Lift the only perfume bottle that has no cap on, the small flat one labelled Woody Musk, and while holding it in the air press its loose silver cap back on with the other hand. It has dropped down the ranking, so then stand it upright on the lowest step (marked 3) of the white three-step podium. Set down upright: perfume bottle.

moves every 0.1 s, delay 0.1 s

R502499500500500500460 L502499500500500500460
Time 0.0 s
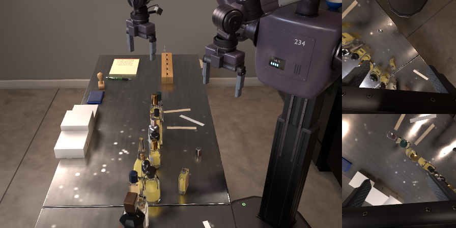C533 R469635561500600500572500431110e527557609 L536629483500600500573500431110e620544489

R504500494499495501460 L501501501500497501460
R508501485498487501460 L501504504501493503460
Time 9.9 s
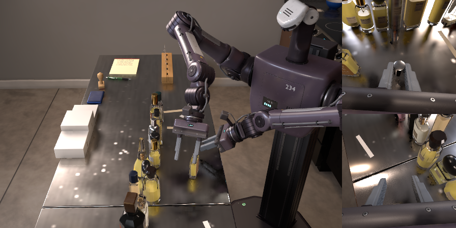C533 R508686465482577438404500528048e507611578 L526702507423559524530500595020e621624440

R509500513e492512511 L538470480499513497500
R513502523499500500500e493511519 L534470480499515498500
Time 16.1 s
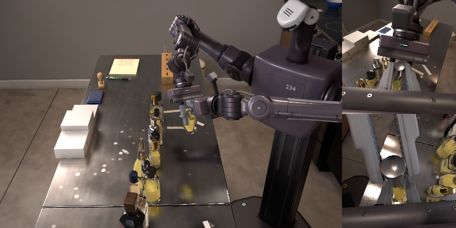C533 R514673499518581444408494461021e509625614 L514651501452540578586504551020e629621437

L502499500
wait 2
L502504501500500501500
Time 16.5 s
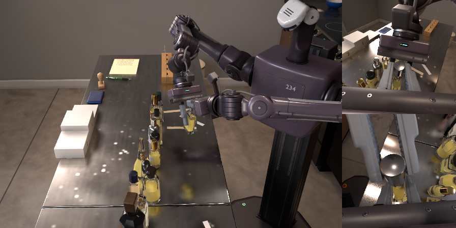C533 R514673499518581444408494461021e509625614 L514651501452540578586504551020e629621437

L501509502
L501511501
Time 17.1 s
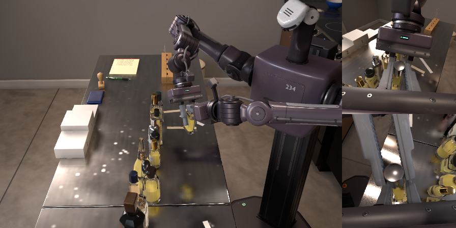C533 R514673499518581444408494461021e509625614 L514656501451540578586504551020e629623437

L500502503
L500501503
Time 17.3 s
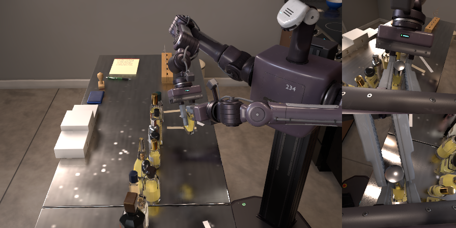C533 R514673499518581444408494461021e509625614 L514657501451540578586505551020e628623437

L500500504
R502499500500500500500 L500500503498500499500
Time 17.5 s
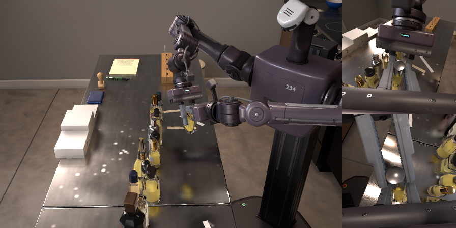C533 R514673499518581444408494462021e509625614 L514657502451541577586505551020e628623437

L501502503496500498500
L502506502495500497500
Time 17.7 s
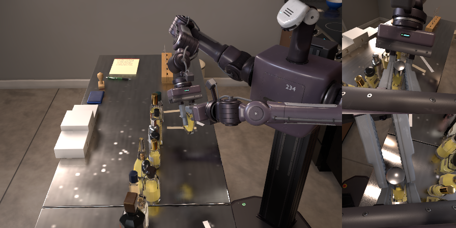C533 R514673499519581444408495462021e509625614 L513658502452542577586505551020e627622438

L502510501495500497500
L501512500e495496504
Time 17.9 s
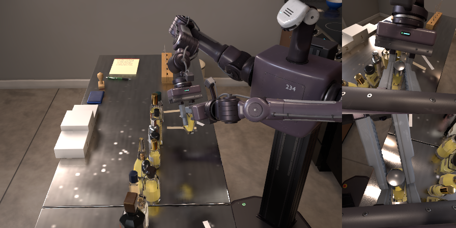C533 R514673499519581444408495462021e509625614 L513659502453547575586505551020e627620439

L501515500
L501517501
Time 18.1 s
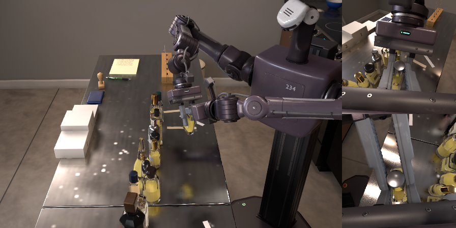C533 R514674499518581445408495462021e509625614 L513660502453548574586505551020e626619439

L501518501
L501516501
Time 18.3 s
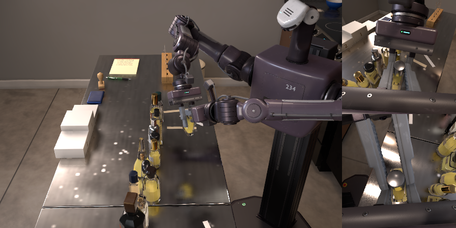C533 R514676499518582445408495462021e509625613 L513662502453547575586505551020e626620439

hold
L501507501
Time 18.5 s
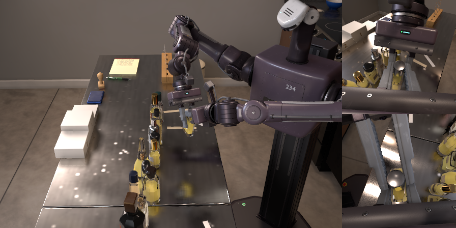C533 R514676499518582446408495462021e509625613 L513662502453547575586505551020e626620439

L502501501
L502495501
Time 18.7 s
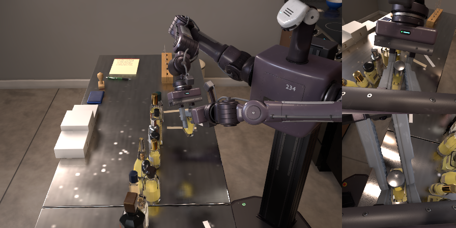C533 R514676499518582446408495462021e509625613 L513662502453547575586505551020e626620439

L502492501
L502493501
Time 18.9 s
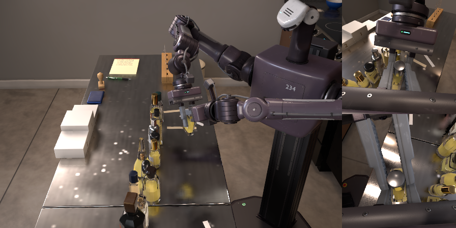C533 R514674499518581445408494461021e509625614 L514660502453549574586505551020e627618440

hold
hold
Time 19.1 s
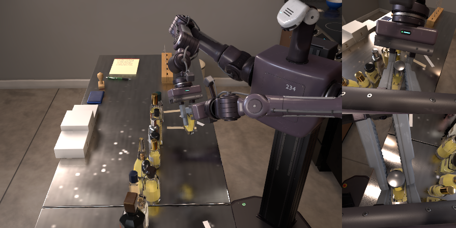C533 R514673499519581444408494461021e509625614 L514659502453549573586505551020e627618440

hold
L502499500500500500524
hold
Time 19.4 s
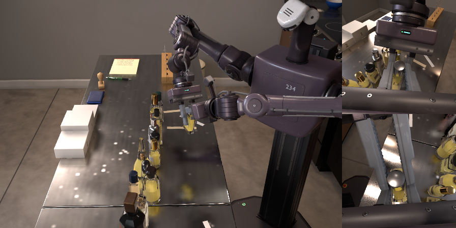C533 R514673499519581444408494461021e509625614 L513659502453549573586505551020e627618440

hold
hold
hold
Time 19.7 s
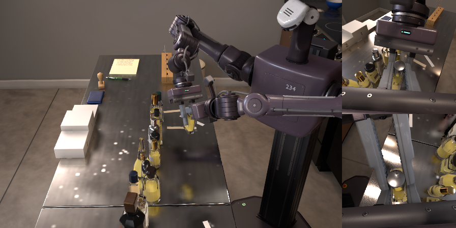C533 R514673499519581444408494461021e509625614 L514659502453549573586505551020e627618440

R502499500
L502499500
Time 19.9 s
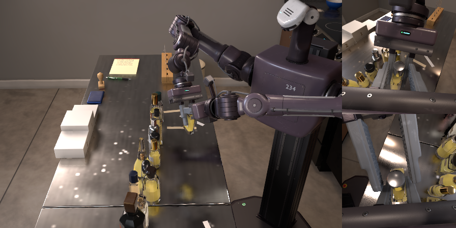C533 R514673499519581444408495462021e509625614 L514659502453549573586505551042e627618440

hold
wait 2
L505494494
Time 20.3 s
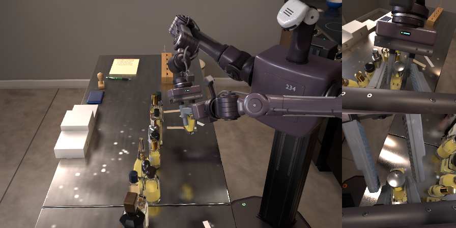C533 R514673499519581444408495462021e509625614 L514659502453549573586505551044e627618440

R501497500 L510489488
R498488502501502500500 L515484482
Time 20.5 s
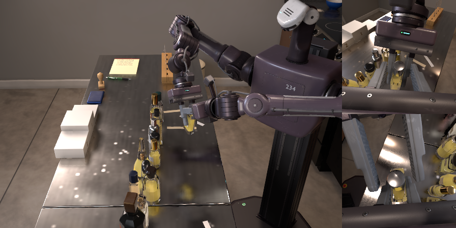C533 R514673499519581444408495462021e509625614 L514658501453549573586505551044e628618440

R493479506501504500500 L520482479
R480476514501506501500 L524484480
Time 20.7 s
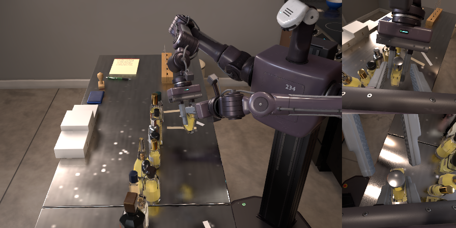C533 R513670499518581444407495463021e510624614 L518654496453549573586505551044e634617438

R467477522501507501500 L525488483
R458483528501509500500e502508508 L523492486
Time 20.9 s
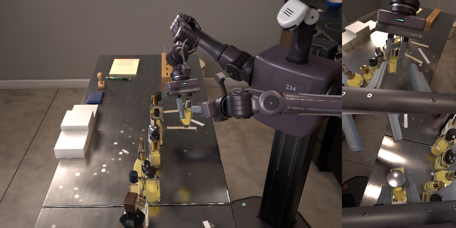C533 R509666502515582444406495467021e510624616 L522651492453549573586505551044e637617438

R454491530501510500500 L522495489
R453497530501510500500 L519496490
